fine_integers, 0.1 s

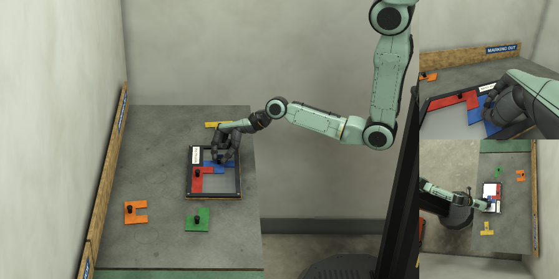R 567 -63 39, 36 47 -80, 81 -59 2, 6, tips 20 37 148, 21 73 150, 8 53 80, -13 50 71. Camera 586 1726 1344, 1 -82 -57, -100 -1 0
56708,-6262,3894,-24500,-12513,-8232,646,1973,3707,14843,2124,7268,15046,803,5258,7991,-1349,5038,7118

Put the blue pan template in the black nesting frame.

56711,-6264,4187,-24499,-12514,-8234,678,1981,3659,14845,2124,7257,15031,792,5247,8061,-1345,4992,7154
